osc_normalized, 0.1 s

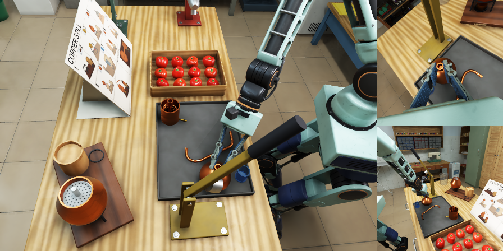R 407 223 924, 22 60 -77, 94 -34 0, 20. Base. Camera 479 588 1597, 5 -58 -81, -98 -17 6

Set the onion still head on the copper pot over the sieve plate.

[0.000, 0.001, 0.035, 0.000, 0.000, 0.000, 1.00, 0.000, 0.000, 0.000]
